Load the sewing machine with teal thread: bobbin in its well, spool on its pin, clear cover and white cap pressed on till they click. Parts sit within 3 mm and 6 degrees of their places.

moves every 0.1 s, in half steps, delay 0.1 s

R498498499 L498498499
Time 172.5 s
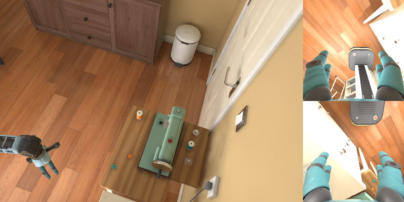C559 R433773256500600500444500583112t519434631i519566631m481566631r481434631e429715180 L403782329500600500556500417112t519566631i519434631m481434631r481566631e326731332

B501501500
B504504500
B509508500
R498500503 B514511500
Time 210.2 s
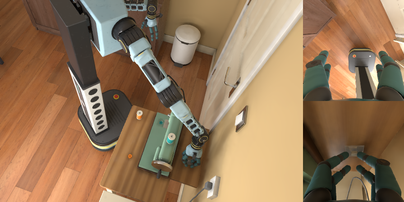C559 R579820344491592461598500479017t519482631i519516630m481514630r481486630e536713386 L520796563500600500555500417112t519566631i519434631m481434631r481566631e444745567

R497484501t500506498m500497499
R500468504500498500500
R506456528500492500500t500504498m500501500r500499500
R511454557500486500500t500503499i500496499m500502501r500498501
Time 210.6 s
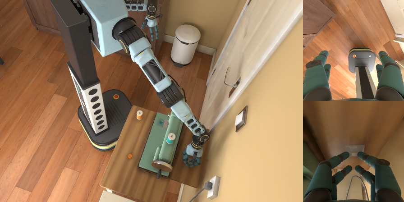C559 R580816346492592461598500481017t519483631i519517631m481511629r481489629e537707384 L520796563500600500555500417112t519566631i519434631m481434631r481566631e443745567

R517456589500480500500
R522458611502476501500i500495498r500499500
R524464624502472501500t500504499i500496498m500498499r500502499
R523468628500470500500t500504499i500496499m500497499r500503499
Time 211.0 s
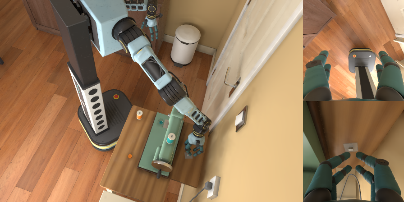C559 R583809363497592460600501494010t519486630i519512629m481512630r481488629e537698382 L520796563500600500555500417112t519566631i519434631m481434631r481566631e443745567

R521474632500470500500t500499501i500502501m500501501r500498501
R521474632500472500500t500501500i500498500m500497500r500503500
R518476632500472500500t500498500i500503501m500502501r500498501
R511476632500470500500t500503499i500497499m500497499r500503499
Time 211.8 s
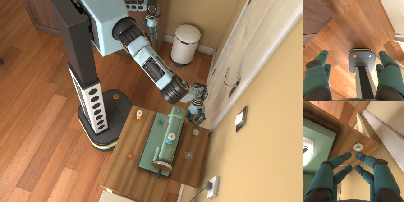C559 R587803399509592461597500523004t519490630i519510629m481509629r481491629e539700384 L520796563500600500555500417112t519566631i519434631m481434631r481566631e443745567

Rt500501500i500499500m500498500r500502500
Rt500498501i500504502m500504502r500496502
R500500488500502500500t500498501i500503501r500496501
R502504471500504500500t500495501i500505501m500506501r500494501
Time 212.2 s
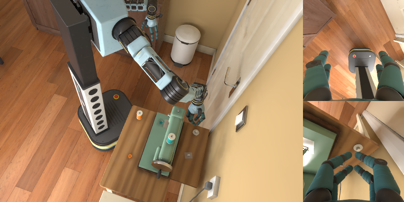C559 R587803399509592461597500523008t519488631i519512630m481511631r481489630e539700384 L520796563500600500555500417112t519566631i519434631m481434631r481566631e443745567

R502508444500508500500t500494501i500505501m500507501r500494501
R501512420500512500500t500495500i500504500m500506500r500495500
R494514397501514498500i500503500
R488514381503516499500r500498500
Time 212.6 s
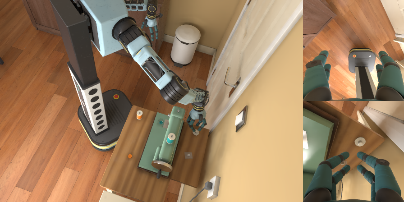C559 R588805387507592461598500517018t519482631i519517631m481517631r481483631e538699383 L520796563500600500555500417112t519566631i519434631m481434631r481566631e443745567

R480516374501516498500
R474518372500516500500
R470522382498514499500
R470524398498512499500
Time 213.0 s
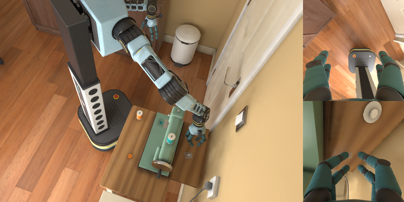C559 R584809365503592461600500508020t519482631i519518631m481518631r481482631e537697381 L520796563500600500555500417112t519566631i519434631m481434631r481566631e443745567

R472524421498508499500
R476522445496506500500
R484514466
hold
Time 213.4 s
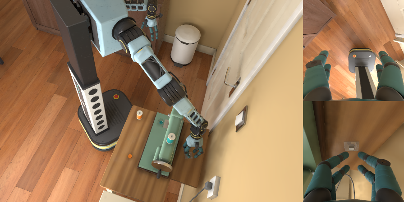C559 R581813354501591459600500504020t519482631i519518631m481518631r481482631e536700381 L520796563500600500555500417112t519566631i519434631m481434631r481566631e443745567

hold
hold
R497498501
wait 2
R496510500501500498500
R494520498
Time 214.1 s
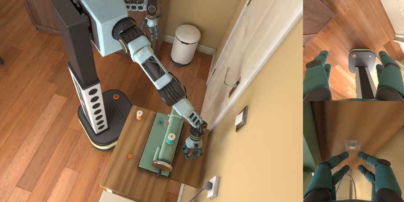C559 R580813353501591459600500504020t519482631i519518631m481518631r481482631e536700381 L520796563500600500555500417112t519566631i519434631m481434631r481566631e443745567

R494526498
R494526501
R497522501
R497518501
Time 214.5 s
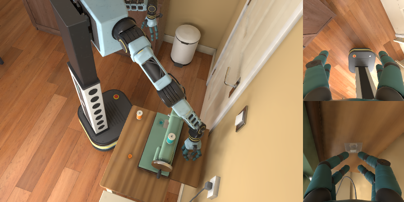C559 R580818353502591459600500504020t519482631i519518631m481518631r481482631e536705382 L520796563500600500555500417112t519566631i519434631m481434631r481566631e443745567

hold
hold
hold
Rt500505500i500496500m500495500r500505500
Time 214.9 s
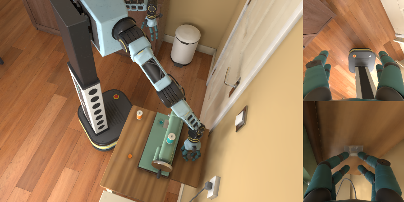C559 R580820353502591459600500504019t518482631i519518631m481518631r481482631e536706383 L520796563500600500555500417112t519566631i519434631m481434631r481566631e443745567

hold
Rt500505500i500496500m500495500r500505500
Rt500501500i500499500m500499500r500501500
Rt500503499i500494498m500495498r500505498
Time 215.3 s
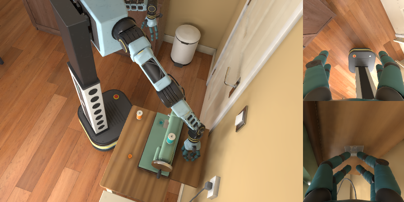C559 R580820353502591459600500504013t518486631i519515631m481513631r481487631e536706383 L520796563500600500555500417112t519566631i519434631m481434631r481566631e444745567

Rt500503498i500493497m500495497r500505497
R497500501t500505498i500492497m500493497r500507497
Rt500504499i500494498m500497499r500503499
Rt500502500i500496500m500500501r500500501
Ri500496499
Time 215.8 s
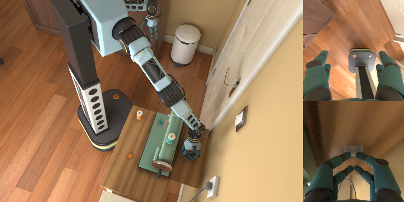C559 R580820353502591459600500504010t518487631i519514631m481509630r481492630e536706383 L520796563500600500555500417112t519566631i519434631m481434631r481566631e443745567

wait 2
R497484501
R501466506t500503499i500494498m500498499r500502499
R513452525500498500500i500495499m500499500r500501500
R525446551502494501500
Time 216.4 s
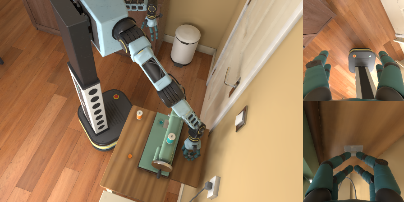C559 R581816354502591459600500504010t518487631i519513631m481508629r481492629e536702382 L520796563500600500555500417112t519566631i519434631m481434631r481566631e443745567

R534448581502488501500
R536452603500484500500
R531458619500480500500
R525464625500478500500t500505498i500493497m500498499r500502499
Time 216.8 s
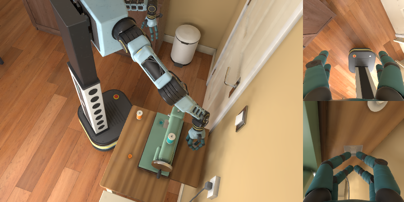C559 R586808370505591460599500512010t518487631i519513631m481508630r481492630e537697381 L520796563500600500555500417112t519566631i519434631m481434631r481566631e443745567

R518470629500476500500m500497499r500503499
R511476632500474500500i500492497
R499480632500474500500
R488482632501472498500
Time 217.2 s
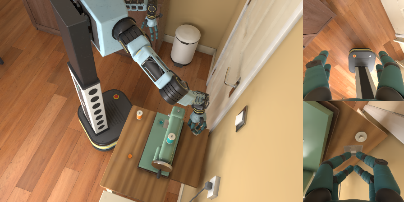C559 R589803393511591461596500527009t518488630i519513631m481507629r481493629e538699383 L520796563500600500555500417112t519566631i519434631m481434631r481566631e443745567

R465486627501468498500
R444488618501466498500
R420490604500464500500
R402490585500464500500
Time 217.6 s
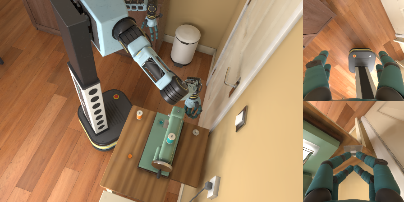C559 R581801413519591464589499546009t518488630i519513631m481507629r481493629e539701384 L520796563500600500555500417112t519566631i519434631m481434631r481566631e443745567

R384490564500462500500
R373490543502460501500
R371490518502458501500
R376492495501456503500
